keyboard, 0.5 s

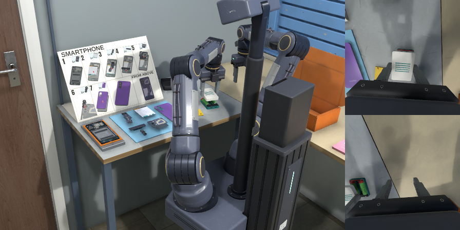R 336 725 1682, 0 100 0, 94 0 33, 60. L 173 743 1569, -4 99 10, 95 0 32, 57. Base. Camera 808, 1 48 88, 100 -1 0

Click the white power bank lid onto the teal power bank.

L> d5 f27 w1 x10
